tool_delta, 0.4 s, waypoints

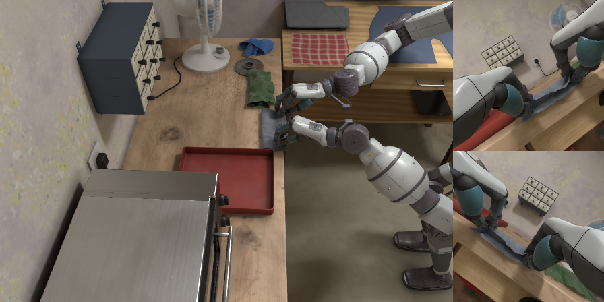R 161 1010 1107, -66 74 -8, -74 -67 -10, 0, tips 19 48 153, 26 63 155, 6 62 155. L 148 1008 968, -64 74 20, 71 67 -22, 0, tips 19 -51 154, 32 -62 155, 5 -63 154. Base. Camera 1855, -3 74 67, 100 4 0

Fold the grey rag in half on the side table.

R499501503t504522492i502483494m501492496 L499499503500500500501t505476491i497515494m501507497 B500500500
